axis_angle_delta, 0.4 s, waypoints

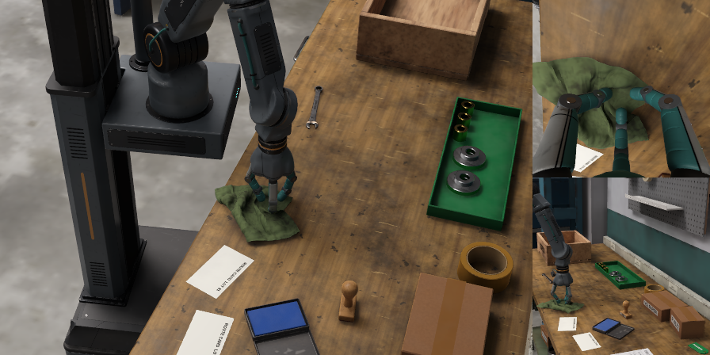R 323 -296 15, 0 0 -100, 94 -34 0, 30, tips 0 -23 147, 20 11 147, -20 12 147. Camera 478 -1716 1316, -9 75 -65, 99 13 1

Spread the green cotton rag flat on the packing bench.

position: -7.2 0.6 -0.3; rotation: 0.01 0.00 -1.00 1.0; gripper: 3.4; thumb: 0.0 -0.2 0.1; index: 0.1 0.0 0.0; middle: -0.3 0.0 0.0
